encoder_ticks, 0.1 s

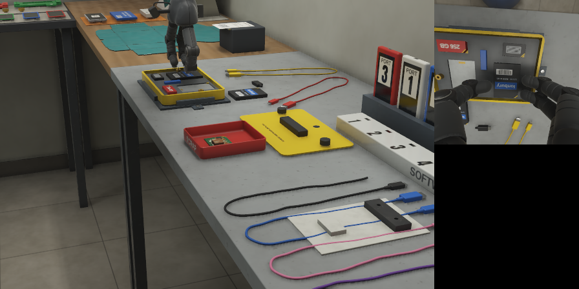R joints -30 127 25 116 -67 24 93, 638 -480 898, -1 1 -100, 71 70 0, 54, tips 0 -39 162, 15 37 164, -15 38 164. Torso joints 499. Base. Camera -637 -1195 1278, 83 41 -37, 44 -90 -1
1711,3493,2335,3365,1287,2324,3110,54,0,-39,162,15,37,164,-15,38,164,499,0,0,2048

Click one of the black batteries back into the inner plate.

1711,3493,2335,3365,1287,2324,3110,53,0,-38,162,15,38,164,-15,38,164,499,0,0,2048
